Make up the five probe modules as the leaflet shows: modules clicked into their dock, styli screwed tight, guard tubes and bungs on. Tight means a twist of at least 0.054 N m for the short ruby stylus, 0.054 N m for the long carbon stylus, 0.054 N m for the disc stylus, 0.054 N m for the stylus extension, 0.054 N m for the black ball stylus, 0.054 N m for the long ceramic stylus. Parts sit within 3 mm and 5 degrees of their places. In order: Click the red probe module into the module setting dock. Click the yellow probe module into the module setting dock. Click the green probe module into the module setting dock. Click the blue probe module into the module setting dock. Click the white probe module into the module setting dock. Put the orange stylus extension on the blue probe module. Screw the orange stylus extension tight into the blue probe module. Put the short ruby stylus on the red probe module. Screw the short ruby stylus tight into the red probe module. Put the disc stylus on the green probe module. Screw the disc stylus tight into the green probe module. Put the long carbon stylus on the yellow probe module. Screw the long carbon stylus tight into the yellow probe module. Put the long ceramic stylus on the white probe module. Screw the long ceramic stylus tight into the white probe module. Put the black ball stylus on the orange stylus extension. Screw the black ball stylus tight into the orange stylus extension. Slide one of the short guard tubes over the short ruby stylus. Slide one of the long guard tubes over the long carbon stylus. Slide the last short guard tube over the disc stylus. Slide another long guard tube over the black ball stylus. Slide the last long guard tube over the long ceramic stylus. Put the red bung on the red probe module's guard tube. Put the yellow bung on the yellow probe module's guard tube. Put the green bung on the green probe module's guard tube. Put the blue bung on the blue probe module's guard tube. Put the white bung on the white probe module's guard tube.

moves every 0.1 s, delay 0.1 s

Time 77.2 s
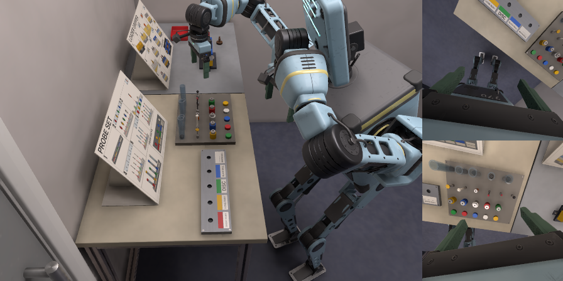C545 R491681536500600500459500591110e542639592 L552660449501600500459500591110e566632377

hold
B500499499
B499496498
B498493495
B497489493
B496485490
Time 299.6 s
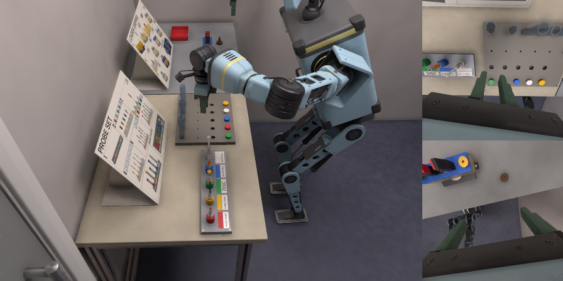C545 R529681673500600500498500600110e598638704 L494700500499600500517500599025e551646447

L493514551500495500500e475498532
L492514551500495500500
L492514551501495500500
L493514551501495500500
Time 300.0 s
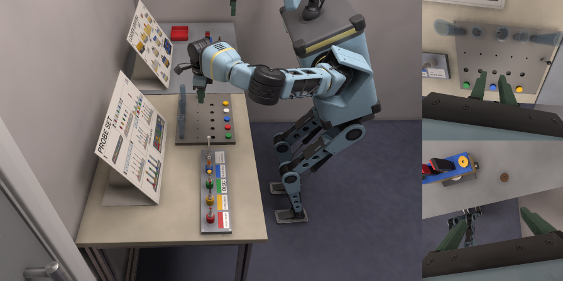C545 R529681673500600500498500600110e598638705 L491706522500600500510500600025e540647462

L493514551500495501500
L493514551500496501500e482503543
L493514552500496500500
L493515550501495500500
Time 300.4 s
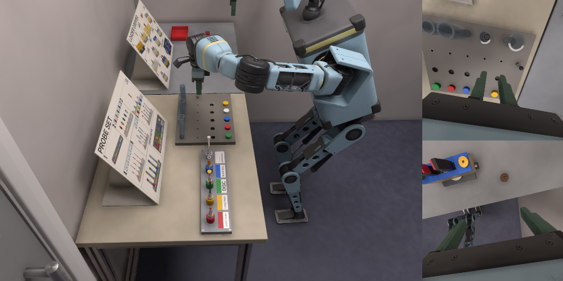C545 R529681673500600500498500600110e599638705 L488712544500600500503500600025e532649481

L494517546501495500500
L495519530
L498520514500499501500
L499513503
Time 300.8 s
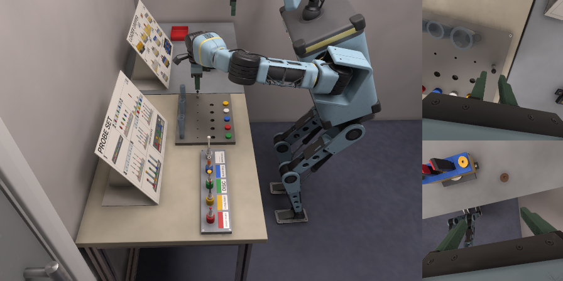C545 R529681673500600500498500600110e598638705 L486720558500600500498500600025e528654494

L500505500
hold
hold
L500513500
L500525499
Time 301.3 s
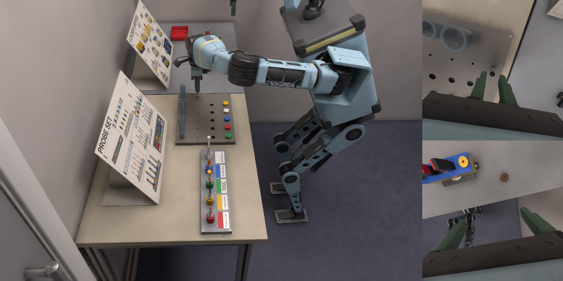C545 R529681673500600500498500600110e599638705 L486721558499600500498500600025e528656494

L501529499
L500524500500500500475
L500515500
L500505500e500499501
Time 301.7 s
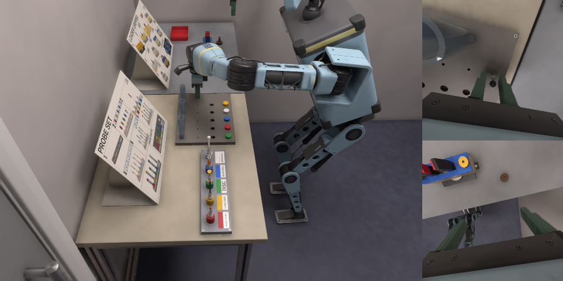C545 R529681673500600500498500600110e598638705 L486733558500600500498500600015e527661495

hold
L500498500
L500487497500496500500
L501475492500489500500
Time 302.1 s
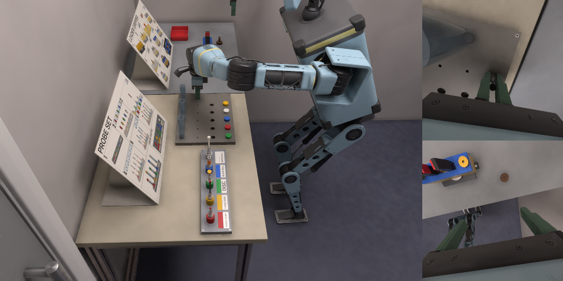C545 R529681673500600500498500600110e599638705 L486732558500600500497500600011e528659494

L502474481500473500500
L504481471500458500500
L504487465500451500500e509483469
L504489465501449500500e509484471
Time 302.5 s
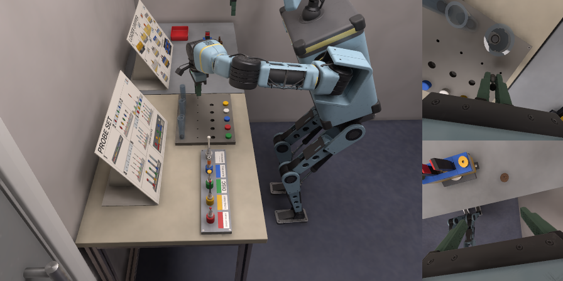C545 R529681673500600500498500600110e598638705 L487723549499600500453499588011e530652484

Re500498499 L505489466501449499500e511485472
L504490466500449499500
L505491465500449499500
L504489465500449500500
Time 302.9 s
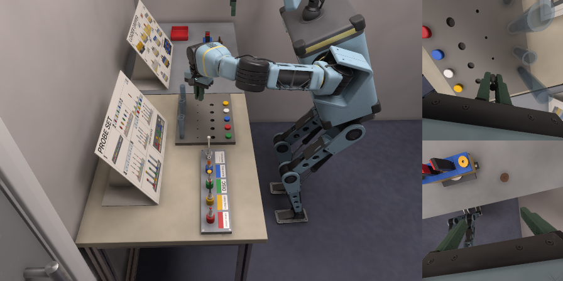C545 R529681673500600500498500600110e599638704 L489718534500600500405500532011e536646472

L505490465500450500500e515487476
L505490465500449500500e516484479
L504490466500449500500
L504490466500449500500
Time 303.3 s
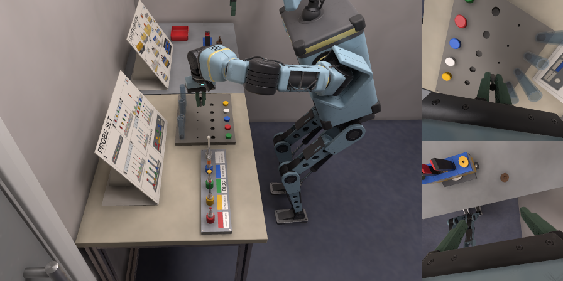C545 R529681673500600500498500600110e599638704 L491714519499600500409499458011e543641461

L504490465500449499500
L504490465500450499500
L504490465500450500500e517500478
L505490466500449500500e518501478
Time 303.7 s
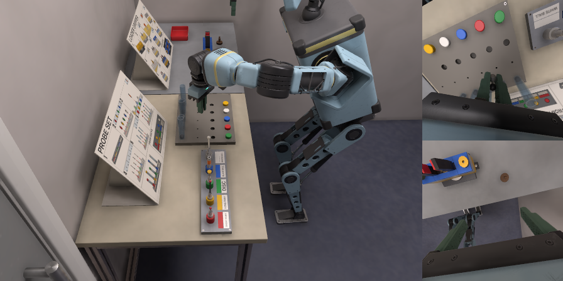C545 R529681673500600500498500600110e599638704 L492709504499600501463500407011e550639452

L505491465500449500500e517506478
L504490465500449500500e517507479
L504490465500449499500e516510480
L504489466500449499500
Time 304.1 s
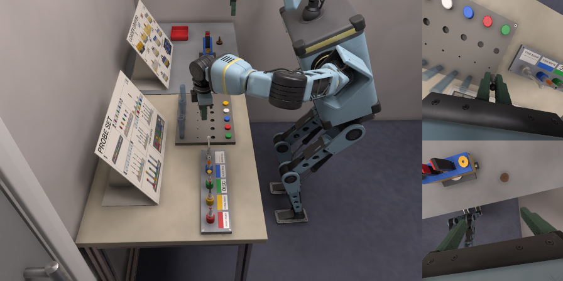C545 R529681673500600500498500600110e599638704 L494705489499600501537501407011e558642442

L504491466500449500500
L504490465500449500500e516506485
L504490465500450499500
L504490465500450499500e514507488
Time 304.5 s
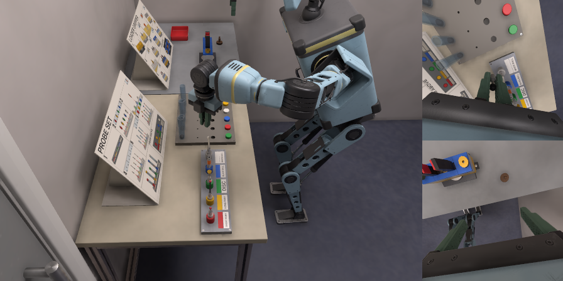C545 R529681673500600500498500600110e599638704 L496701474499600501591501458011e565644436

L504491466499449500500e515508488
L505492465499449500500e515506489
L505497465500449500500e513504491
L504506467500451500500e512504492
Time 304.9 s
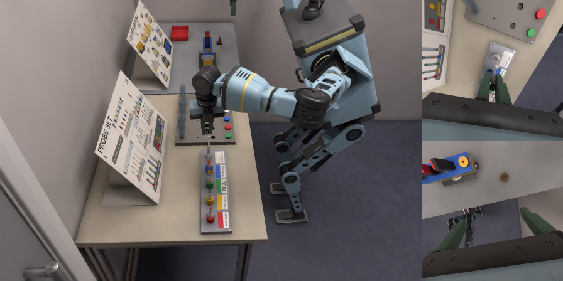C545 R529681673500600500498500600110e599638704 L498697459499600501595501531011e571647431

L503519475500463499500
L502527484500476500500
L501529492500488500500
L500523497
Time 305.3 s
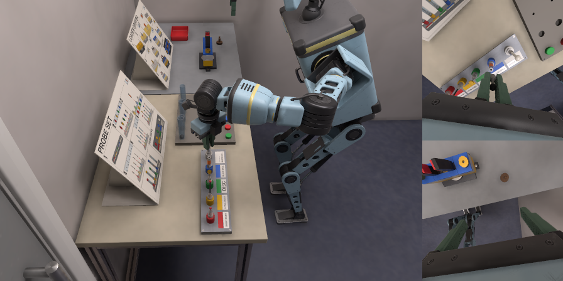C545 R529681673500600500498500600110e599638704 L499706449500600500569500572011e574651428

L500513500
L500504501500500500500
hold
hold
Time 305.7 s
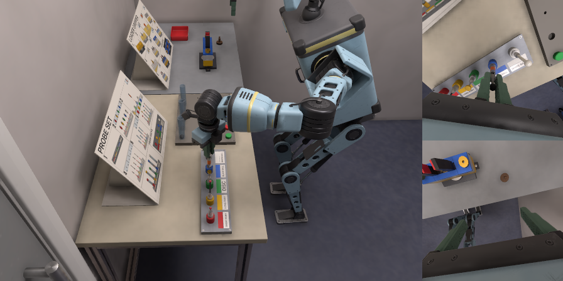C545 R529681673500600500498500600110e599638704 L499710449500600501568500573011e574652428

L501503500
L501505500
L501506500
L500505500500504500500
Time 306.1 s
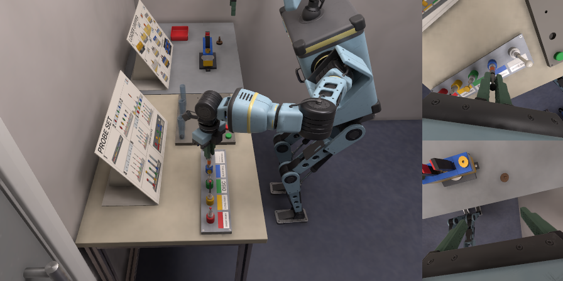C545 R529681673500600500498500600110e599638704 L499712449500600501568500573011e574652428

L500504500500524500500
L500501500500546500500
L500501500500556500500e500501500
L500501500500558500500
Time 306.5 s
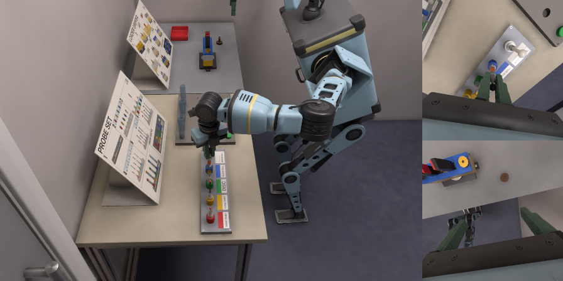C545 R529681673500600500498500600110e599638704 L499713449499600500597500526011e574653428

L500501500500559500500
L500501500500559500500e499501500
L500501500500558500500
L500501500500558500500
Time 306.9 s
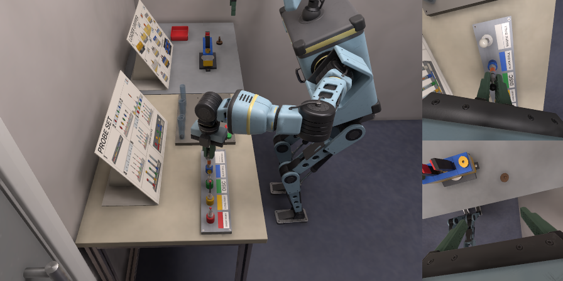C545 R529681673500600500498500600110e599638704 L499713449499600500582501443011e574654428

L500501500500558500500
L500501500500559500500e500500500
L500501500500559500500
L500501500500558500500
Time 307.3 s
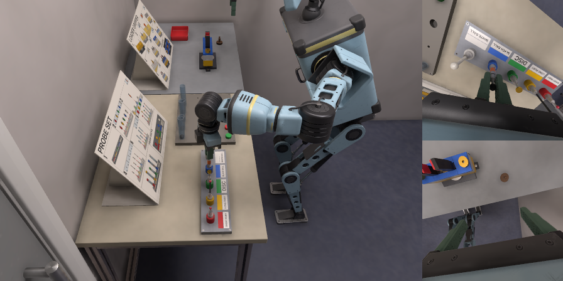C545 R529681673500600500498500600110e599638704 L499713449499600500510500400011e574655428

L500501500500558500500
L500501500500558500500e499502500
L500501500500559500500
L500500500500559500500
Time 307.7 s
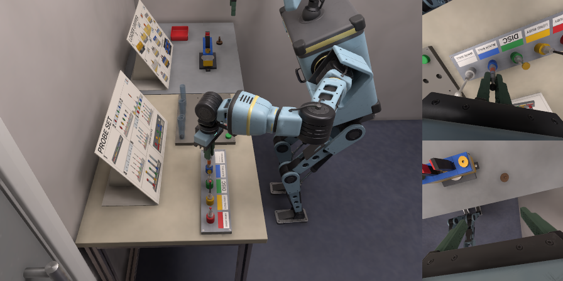C545 R529681673500600500498500600110e599638704 L499713449499600500431499428011e574656427

L500500500500558500500e500500500
L500500500500558500500
L500500500500559500500
L500500500500559500500e501499500
